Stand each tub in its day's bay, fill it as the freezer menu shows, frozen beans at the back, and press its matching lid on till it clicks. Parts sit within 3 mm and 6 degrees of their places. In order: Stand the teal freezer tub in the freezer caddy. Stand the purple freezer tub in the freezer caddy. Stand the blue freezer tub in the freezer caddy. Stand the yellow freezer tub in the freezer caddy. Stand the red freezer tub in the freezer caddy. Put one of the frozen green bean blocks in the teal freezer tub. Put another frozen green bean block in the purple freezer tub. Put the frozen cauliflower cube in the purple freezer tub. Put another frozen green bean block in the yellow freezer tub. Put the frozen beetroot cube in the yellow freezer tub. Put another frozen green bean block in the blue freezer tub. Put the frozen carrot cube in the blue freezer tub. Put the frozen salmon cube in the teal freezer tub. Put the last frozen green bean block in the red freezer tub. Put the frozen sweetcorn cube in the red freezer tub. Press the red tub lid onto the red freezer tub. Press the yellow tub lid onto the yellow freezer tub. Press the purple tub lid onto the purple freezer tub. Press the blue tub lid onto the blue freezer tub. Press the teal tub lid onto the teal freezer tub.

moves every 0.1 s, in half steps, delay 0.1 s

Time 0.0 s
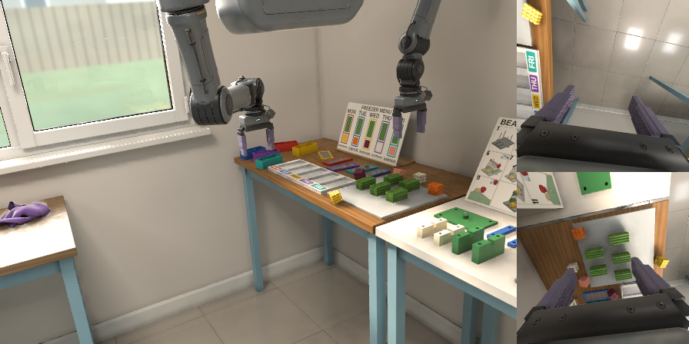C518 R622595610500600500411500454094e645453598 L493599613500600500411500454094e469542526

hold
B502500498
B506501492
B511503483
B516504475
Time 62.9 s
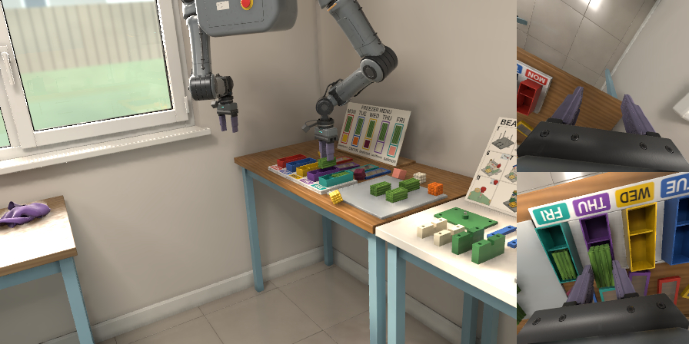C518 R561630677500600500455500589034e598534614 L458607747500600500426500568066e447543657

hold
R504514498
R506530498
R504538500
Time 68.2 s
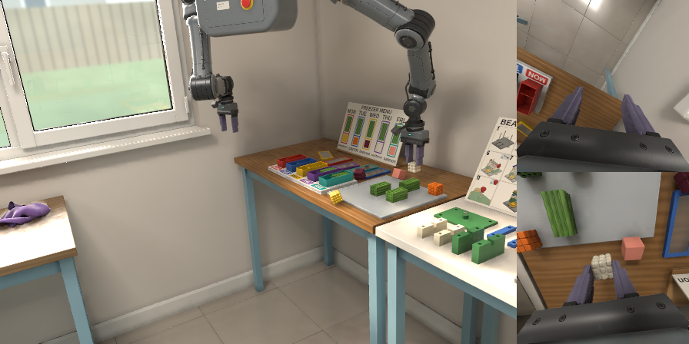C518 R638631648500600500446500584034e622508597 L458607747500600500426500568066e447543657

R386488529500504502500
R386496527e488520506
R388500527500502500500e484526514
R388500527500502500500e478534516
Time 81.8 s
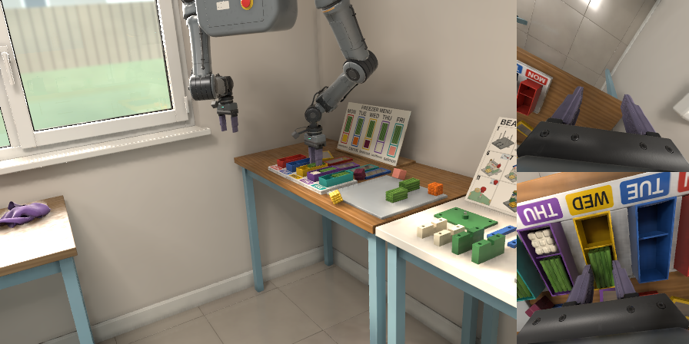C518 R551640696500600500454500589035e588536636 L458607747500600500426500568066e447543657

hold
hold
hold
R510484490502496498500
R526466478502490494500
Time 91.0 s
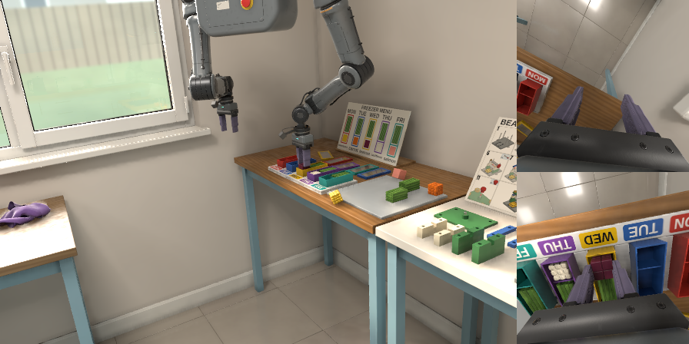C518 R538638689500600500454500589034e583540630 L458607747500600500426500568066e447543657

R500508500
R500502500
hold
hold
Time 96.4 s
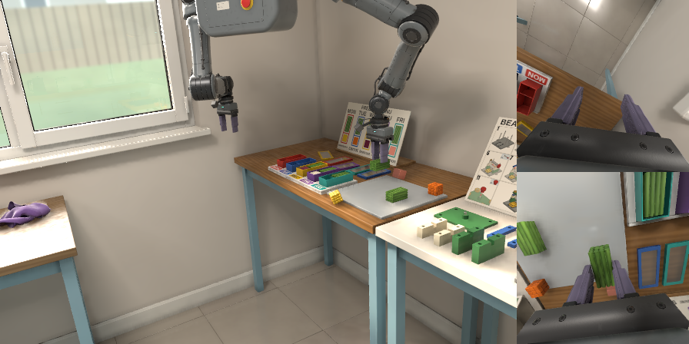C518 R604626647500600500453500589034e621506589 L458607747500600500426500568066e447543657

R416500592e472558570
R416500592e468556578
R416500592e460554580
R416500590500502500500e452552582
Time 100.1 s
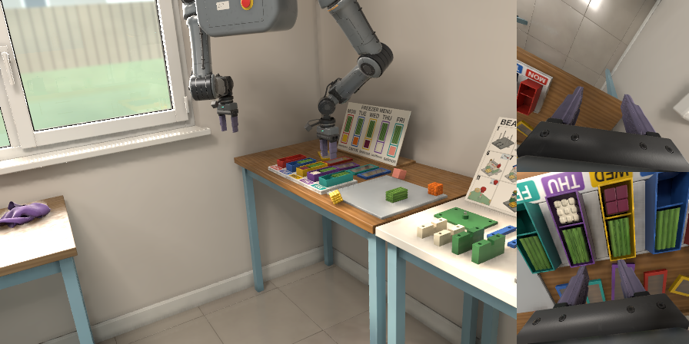C518 R567632689500600500453500588054e601531627 L458607747500600500426500568066e447543657

R588500406e552458418
R588500410500498500500e548452422
R588502408e544450426
R588502408500498500500e538448430
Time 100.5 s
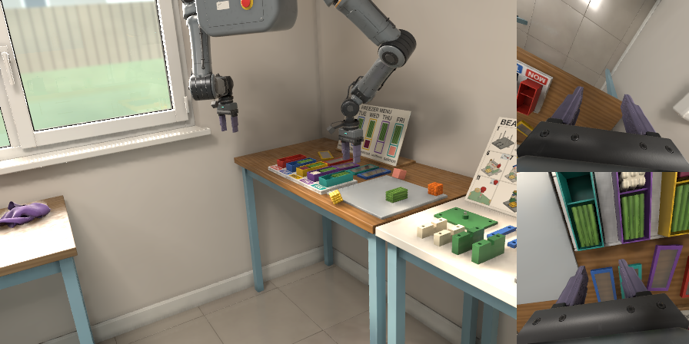C518 R587632668500600500452500588054e613521609 L458607747500600500426500568066e447543657

R588500408e530446436
R588500408500498500500e526446442
R588500408
R588500408500498500500
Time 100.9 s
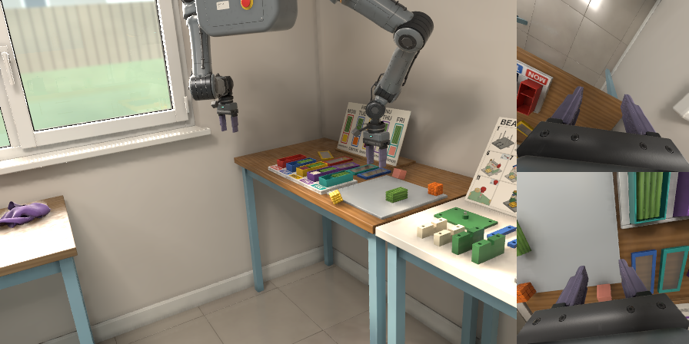C518 R609632645500600500450500587054e622507592 L458607747500600500426500568066e447544657

R588500408
R588500408500498500500
R586500412
R580504416
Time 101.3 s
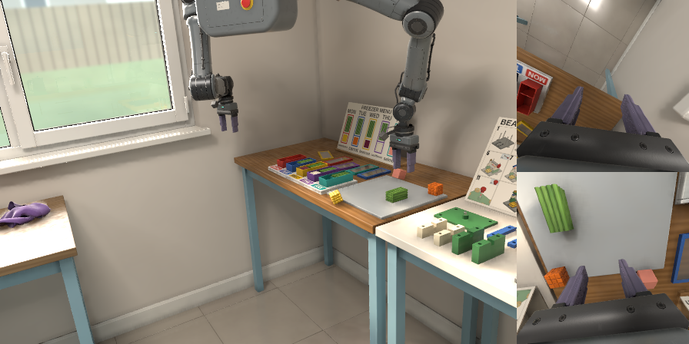C518 R627632627500600500449500586054e624500585 L458607747500600500426500568066e447544657

R574506422500498500500
R556512440
R538516460
R516512480
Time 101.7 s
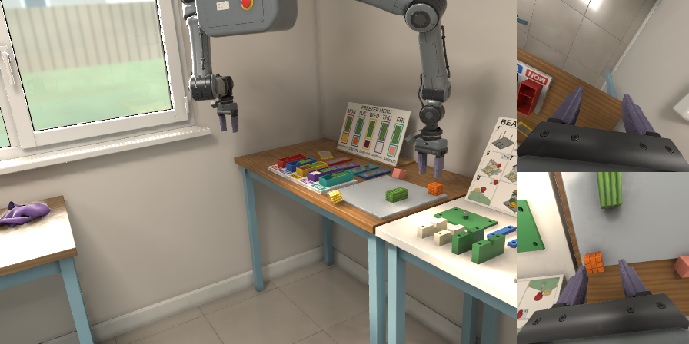C518 R643633610500600500448500585054e624497582 L458607747500600500426500568066e447544657

R506504494
hold
hold
hold
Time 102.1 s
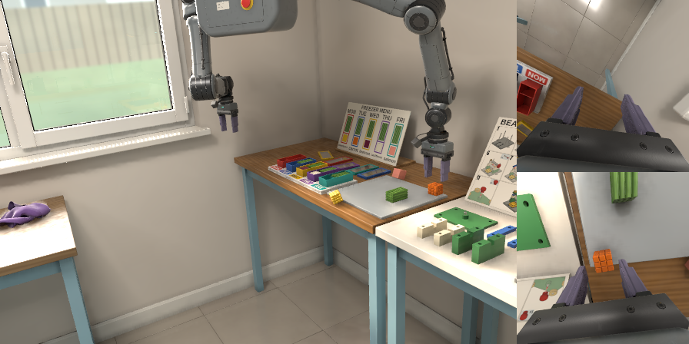C518 R645635608500600500448500585054e623498582 L458607747500600500426500568066e447544657

hold
R500512502
R500526502e496520518
R498528502
R500522500500500498476
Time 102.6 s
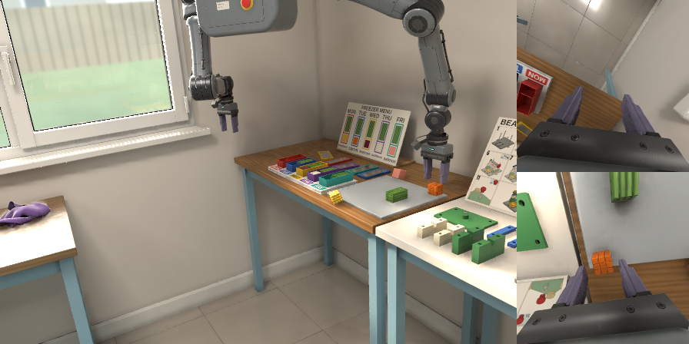C518 R645638608499600500448500585054e623500584 L458607747500600500426500568066e447543657

R500516496
R500508498
hold
hold
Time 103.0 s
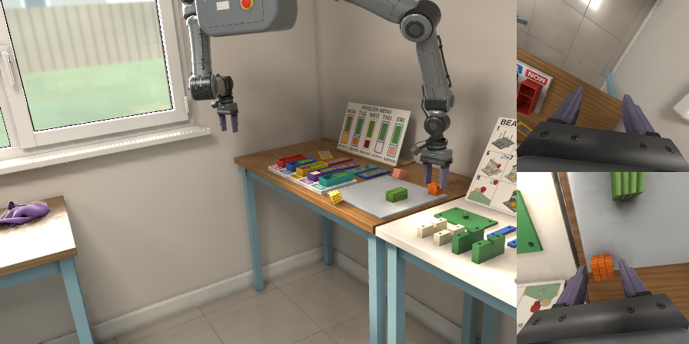C518 R645642608500600500448500585054e622504586 L458607747500600500426500568066e447543657

R500500500
hold
hold
R500500500500500500495
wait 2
R496478502
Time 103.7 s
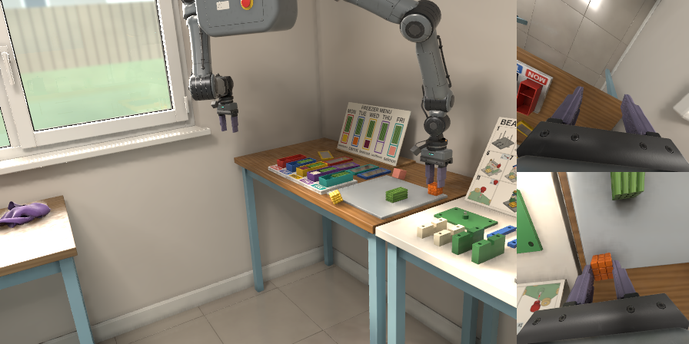C518 R645641608500600500448500585034e622504586 L458607747500600500426500568066e447543657

R488452510
R468436530
R440436554
R418456570500502502500
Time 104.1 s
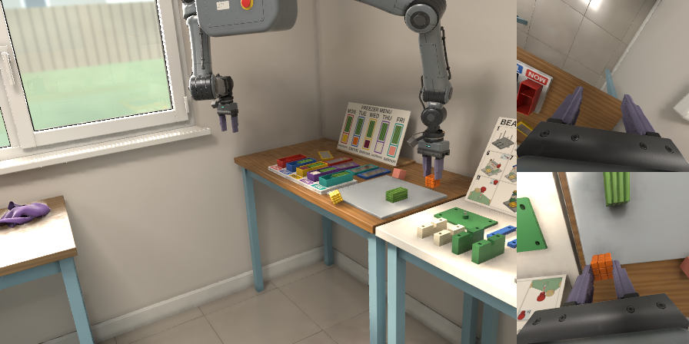C518 R642632611501600500448501586034e624496582 L458607747500600500426500568066e447543657

R408480578
R404494583
R404500583500502500500e494538530
R406500581e492544536
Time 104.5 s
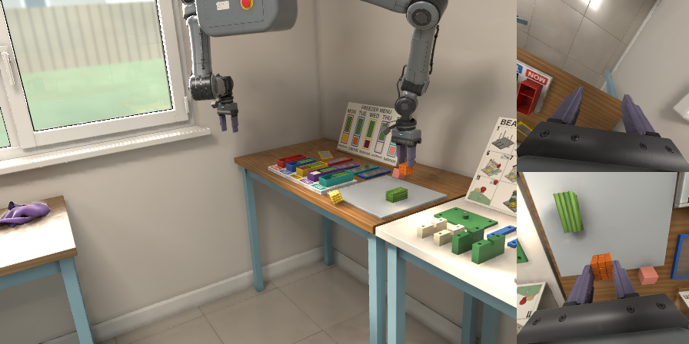C518 R622626628500600500449500586034e624496583 L458607747500600500426500568066e447543657

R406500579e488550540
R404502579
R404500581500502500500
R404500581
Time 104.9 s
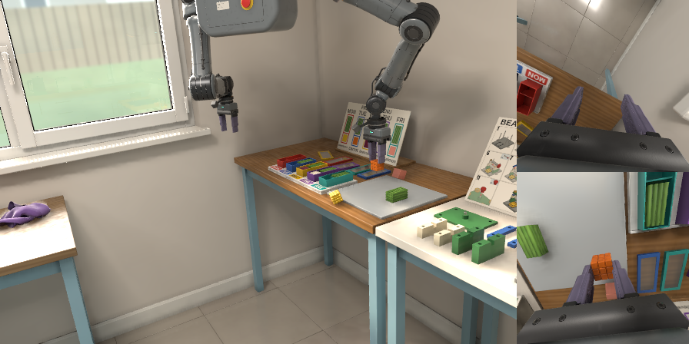C518 R598626648500600500450500587034e620510594 L458607747500600500426500568066e447543657

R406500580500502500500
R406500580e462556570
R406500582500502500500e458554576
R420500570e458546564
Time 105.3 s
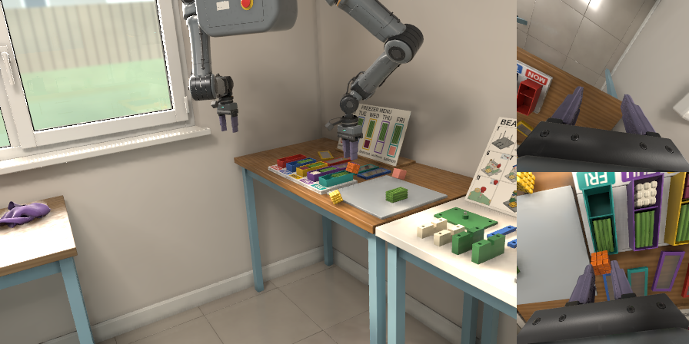C518 R579626664500600500451500587029e614520605 L458607747500600500426500568066e447543657

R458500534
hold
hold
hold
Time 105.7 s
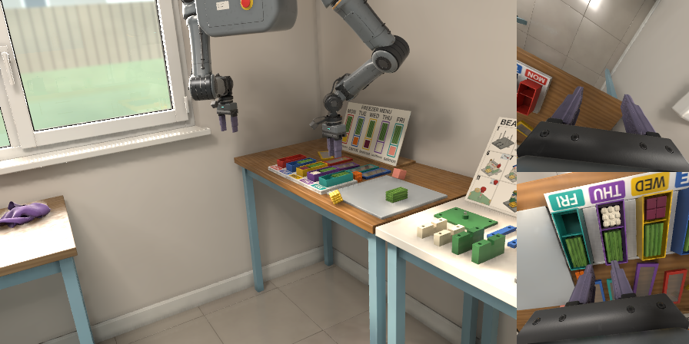C518 R569626673500600500452501588029e608527614 L458607747500600500426500568066e447543657

R502500500
R516500494
R532502486
R552508476
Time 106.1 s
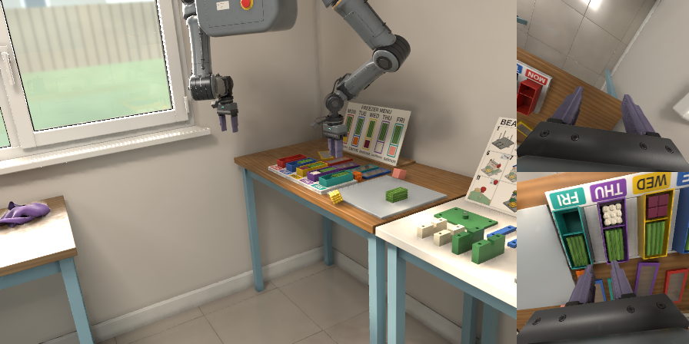C518 R570626672500600500452500588029e609526613 L458607747500600500426500568066e447543657

R566516470500502500524
R564530472
R550542478
R528542488
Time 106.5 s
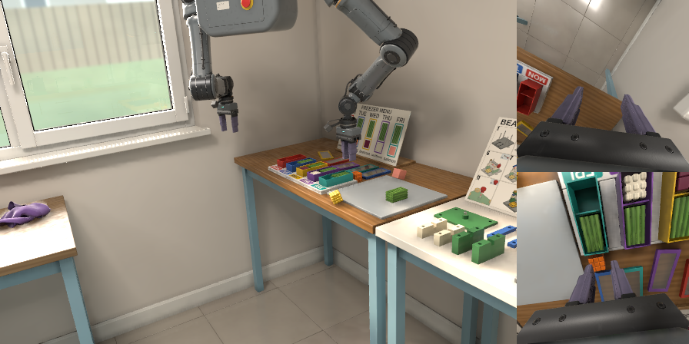C518 R583630666500600500453501588033e613522607 L458607747500600500426500568066e447543657

R512534496
R502520498
R500506498
hold
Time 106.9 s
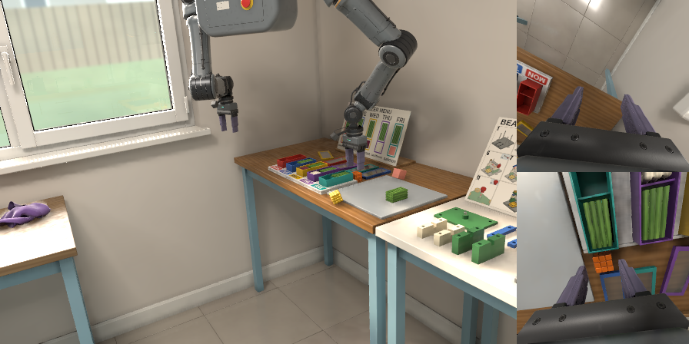C518 R587638665500600500452500588053e612523607 L458607747500600500426500568066e447543657

hold
R500512502
R502524504e496506514
R500528502502498502500
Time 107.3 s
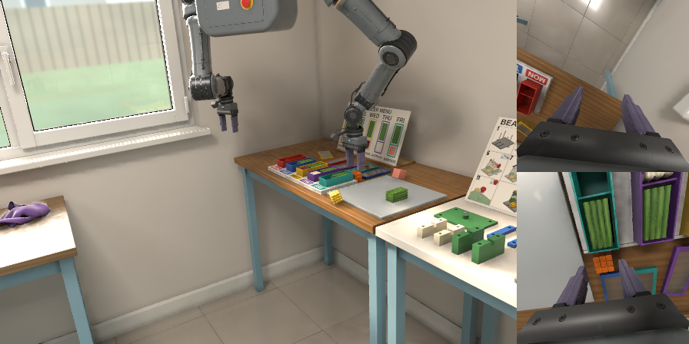C518 R587639665500600500453500588053e611523608 L458607747500600500426500568066e447543657

R502524502502498500477
R500516498500500500500
R498506502
R500502502
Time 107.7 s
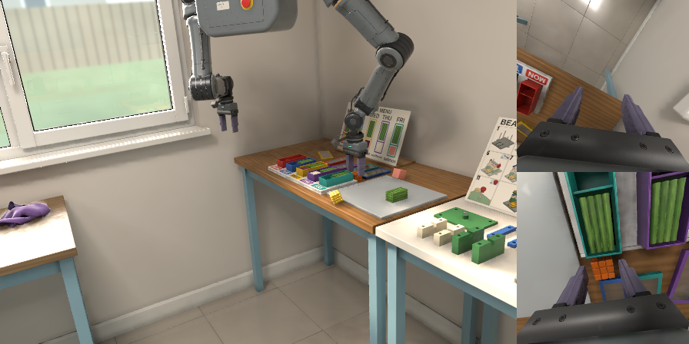C518 R587644665500600500452500588053e610525610 L458607747500600500426500568066e447544657

hold
hold
hold
hold
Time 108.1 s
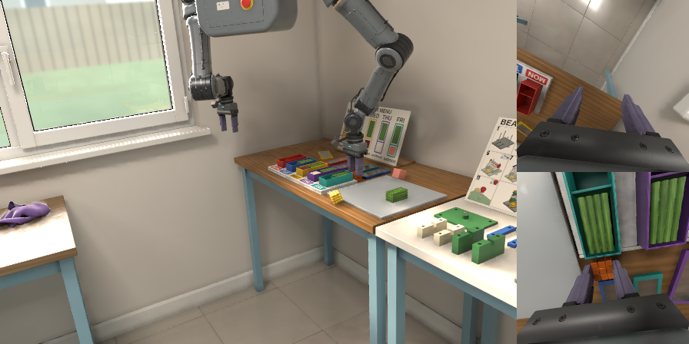C518 R587644665500600500452500588034e610525610 L458607747500600500426500568066e447544657

R500500500500500500495
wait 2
R502478500
R500450500
R492424506
R478412516e520478496
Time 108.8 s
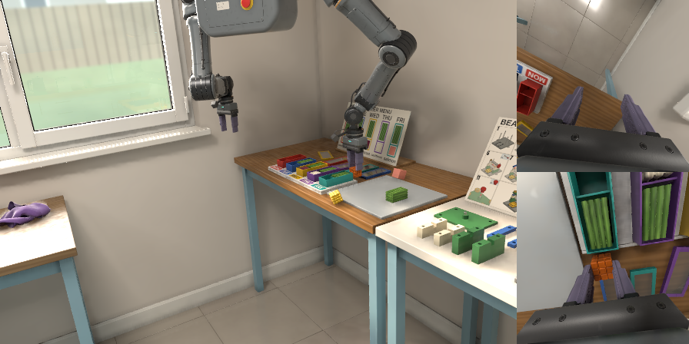C518 R587637665500600500452500588034e612523608 L458607747500600500426500568066e447544657

R446442540e496506528
R416480562e466536558
R396500571e446548574
R398500573500502500500e440546576
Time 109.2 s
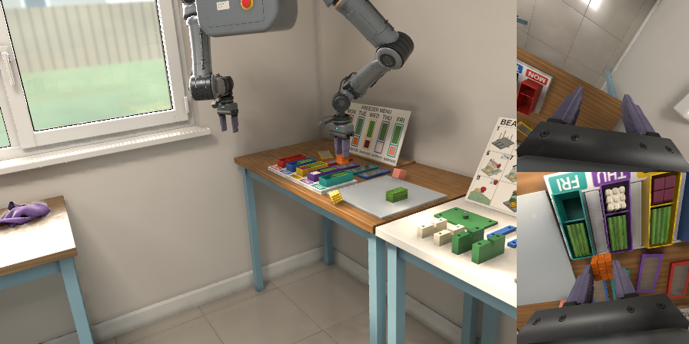C518 R573626675500600500452499588034e611524613 L458607747500600500426500568066e447543657

R402500571e434540576
R402500569e426536572
R402500569e414538560
R404500567e402538545
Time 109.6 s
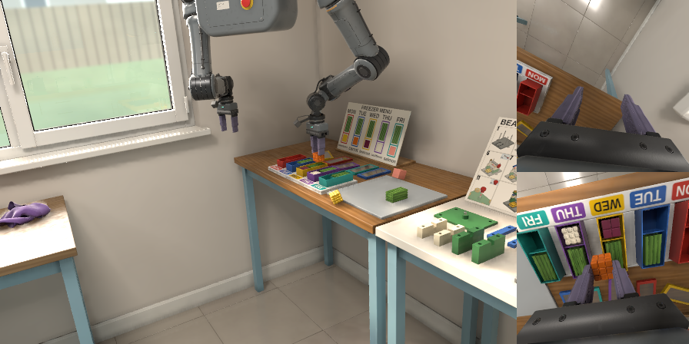C518 R551627691500600500453500588034e596533629 L458607747500600500426500568066e447543657

R408502562500502500500
R418506558
R440512546
R460514530
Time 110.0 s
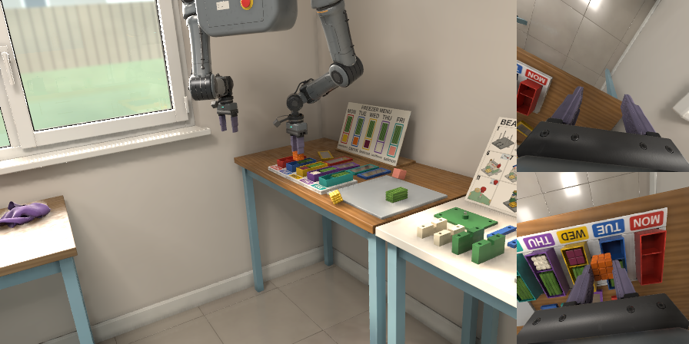C518 R532628705500600500454500589034e577539641 L458606747500600500426500568066e447543657

R480510514
hold
hold
hold
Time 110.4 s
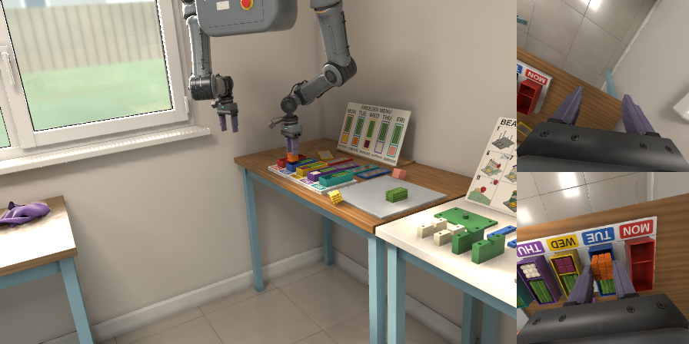C518 R528629707500600500453500589034e572538645 L458607747500600500426500568066e447543657

R500516500
R500532500500502500500
R500538498
R500538500
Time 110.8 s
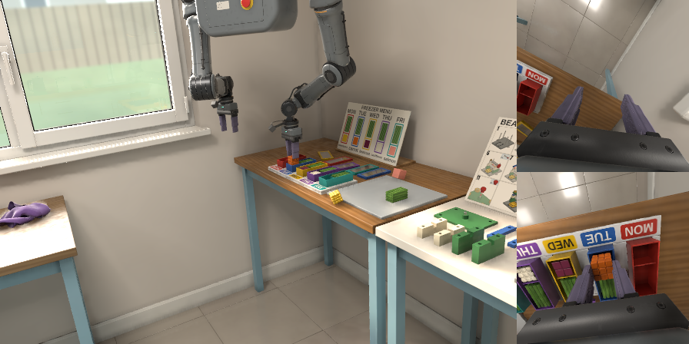C518 R528634707500600500454500589034e571538646 L458607747500600500426500568066e447543657

R500530500
R502518500500500500513
R502508500
hold
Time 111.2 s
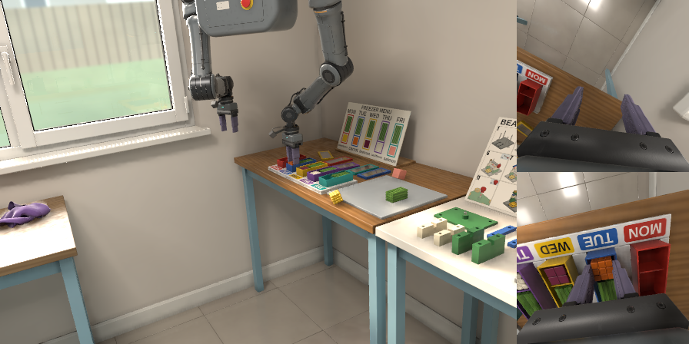C518 R528640707500600500454500589034e569538648 L458607747500600500426500568066e447543657

hold
hold
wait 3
R498478500e510498498
R498454500e516500492
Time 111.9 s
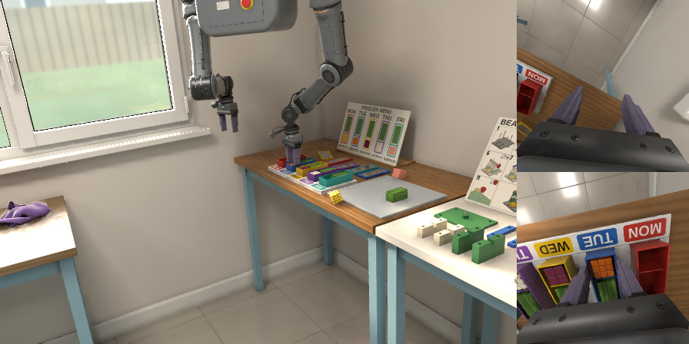C518 R528640707500600500454500589047e569538648 L458607747500600500426500568066e447543657

R502446500
R502452498
R500472500
R500492500
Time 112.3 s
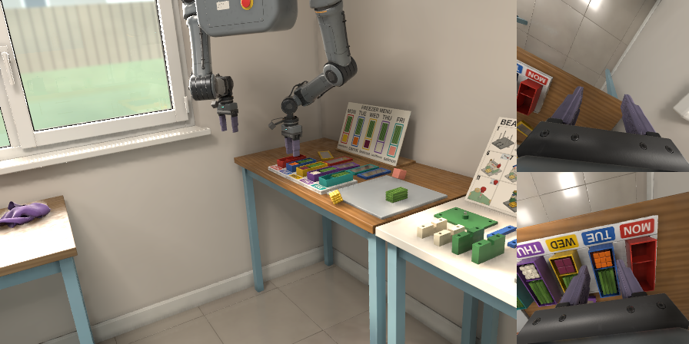C518 R528629707500600500454500589047e572538645 L458607747500600500426500568066e447543657

hold
hold
B503499504
B513495516
B526489533
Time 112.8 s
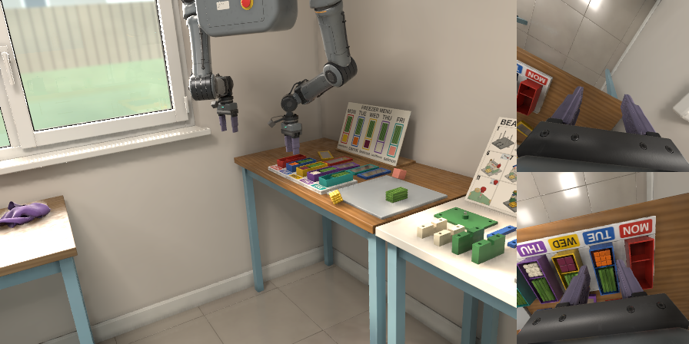C518 R528628707500600500454500589047e572539645 L458607747500600500426500567066e447543657

R506498506 B538485549
B547482559
B551481564
B550482564
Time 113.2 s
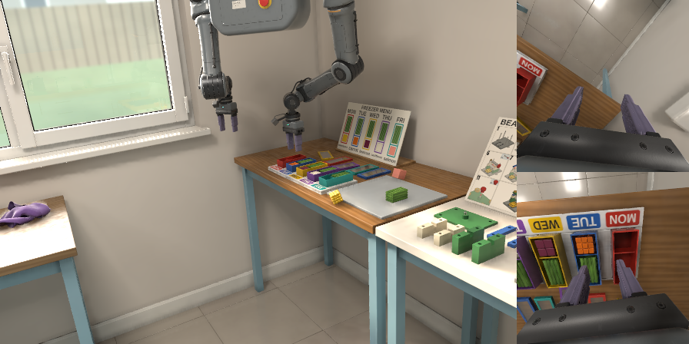C518 R531628721500600500442500582047e584539666 L456607751500600500418500557066e458543661

B546483558
B537486547
B525490533
B512496516
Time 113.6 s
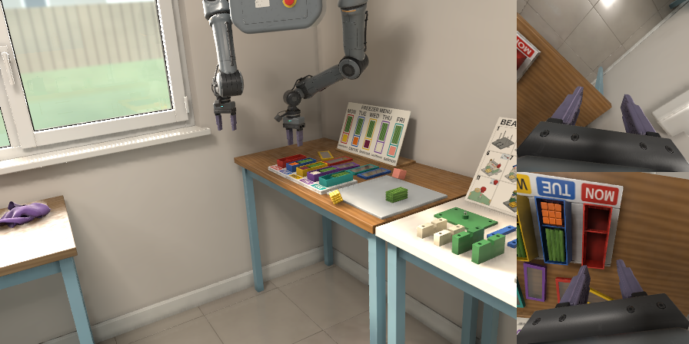C518 R533628741500600500429500570047e594539695 L454606756500600500409500541066e472543667

hold
hold
hold
hold
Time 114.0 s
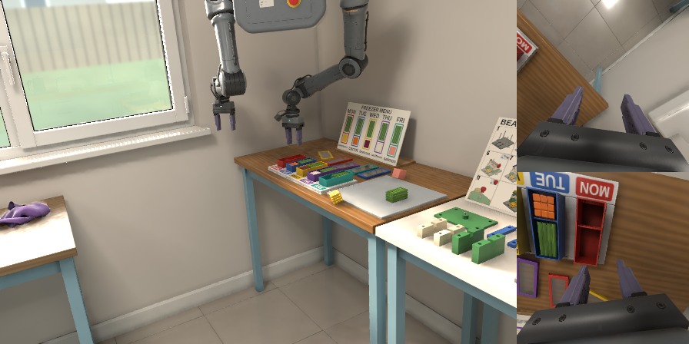C518 R532628743500600500427500568047e595539700 L453607756500600500408500538066e473543669

hold
hold
R515492488499502502500
R533484474499504504500
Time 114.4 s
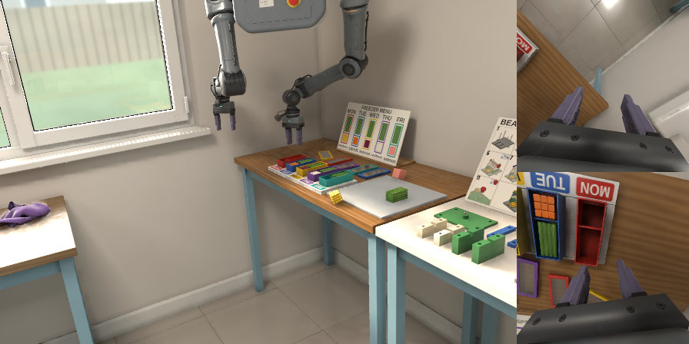C518 R533627742499600500427500568047e596539698 L453606757500600500408500538066e473543669

R560486454496506505500e554516435
R579492437495508507507e572514416
R591498427495510507500e586502417
R593500428495510507500e590490424
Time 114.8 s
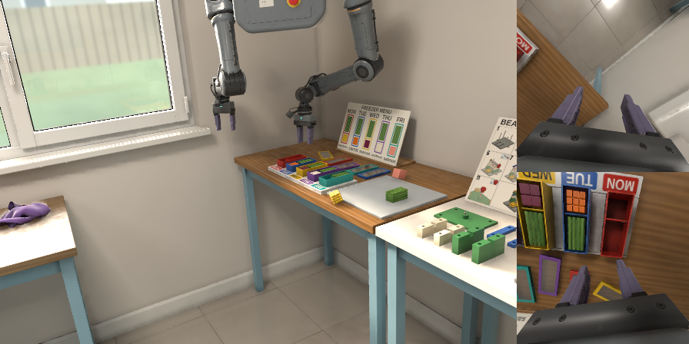C518 R547625732495600497431498572047e607541687 L453607756500600500408500538066e474543669

R592500429495508509500
R593500428495508509500
R591500427495510509500
R590500429493510508500
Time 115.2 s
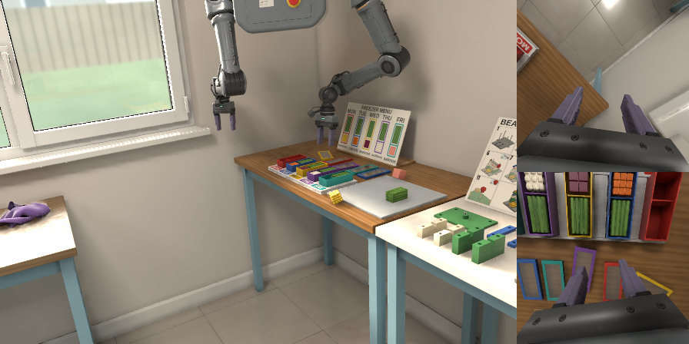C518 R568625716489599494436497577054e627537670 L453607757500600500408500538066e474543669

R592500429493510506500e577446441
R592500429495510507500e574438444
R591500427495510509500e567434446
R591500427493510508500e558432453
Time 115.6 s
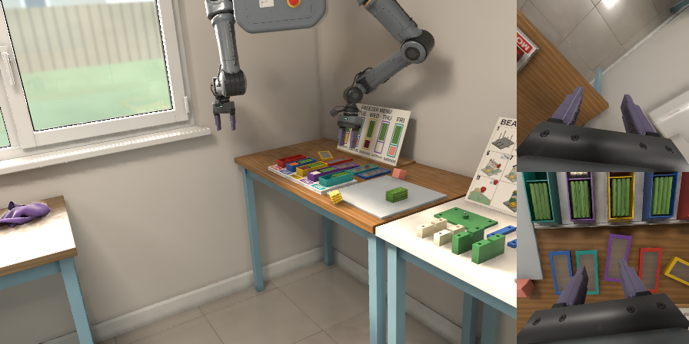C518 R588625700482598491442497582054e644525656 L453607757500600500408500538066e474543669

R592500429493508508500e553430460
R592500429493508506500e547430466
R593500428493510506500e542432473
R590500429493510508500
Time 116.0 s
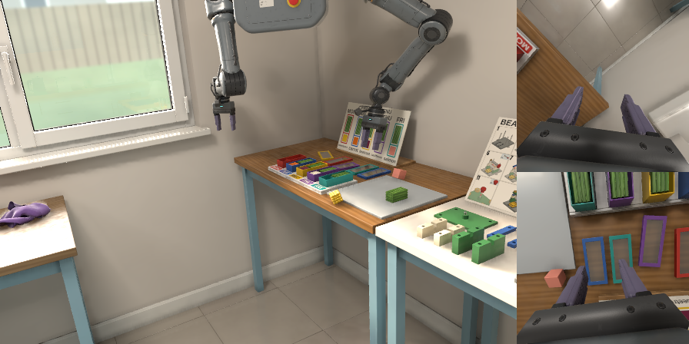C518 R609625684476596487448498586054e656510646 L453607757500600500408500538066e474543669

R587504432493508508500
R582510434493508506500
R567524439496508505500
R552536447496506505500
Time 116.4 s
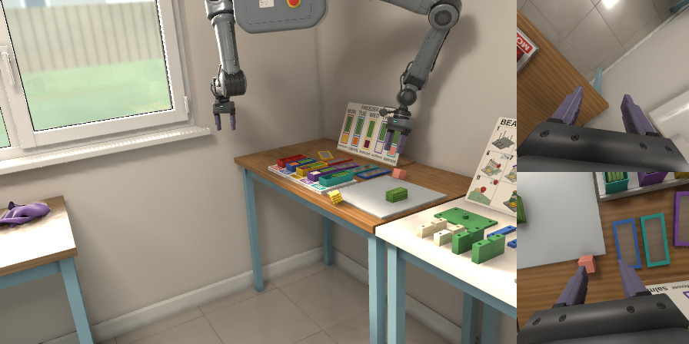C518 R628626669470594485454500589054e662498642 L453607757500600500408500538066e474544669

R526542463497504503500
R509540482
R501526492
R500508496498500499500
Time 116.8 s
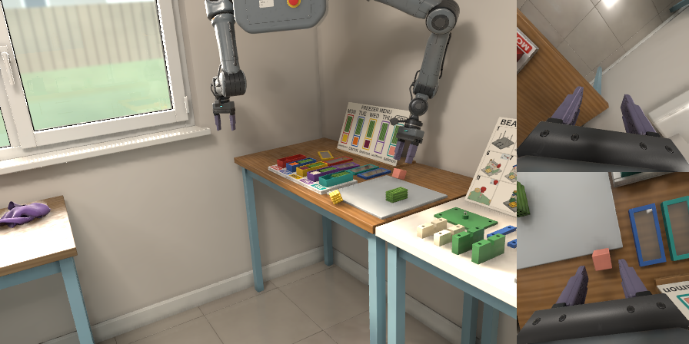C518 R633635662468593484456500590054e660502641 L453607757500600500408500538066e474544669

hold
hold
hold
hold
R496514499503500499500
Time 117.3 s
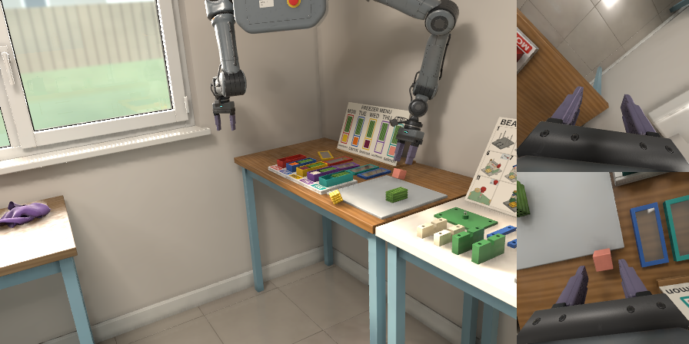C518 R633635661468593483456501590054e659503641 L453607757500600500408500538066e474544669

R491530497
R487534495
R490528498501500498476
R494518498
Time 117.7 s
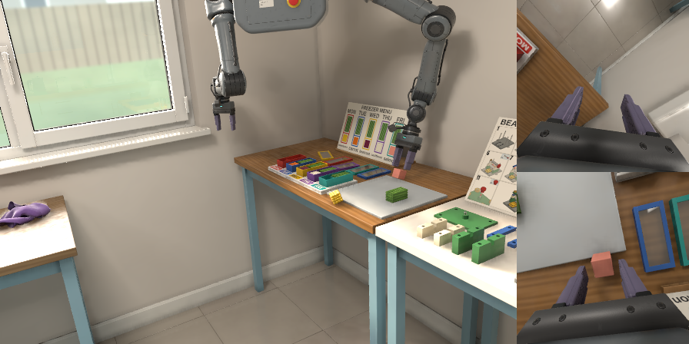C518 R631641661468594484457500590054e656507641 L453607757500600500408500538066e474544669

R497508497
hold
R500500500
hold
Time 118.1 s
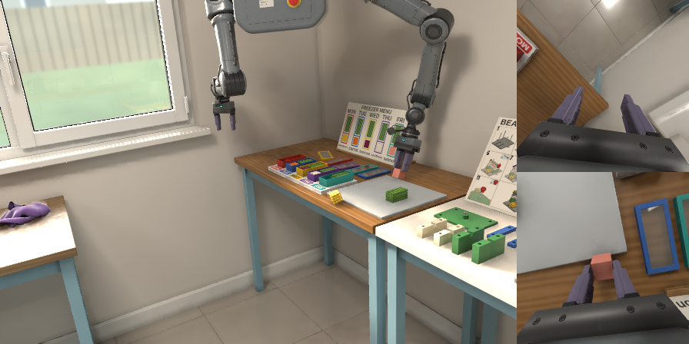C518 R630643660469594485456500590034e655509641 L453607757500600500408500538066e474544669

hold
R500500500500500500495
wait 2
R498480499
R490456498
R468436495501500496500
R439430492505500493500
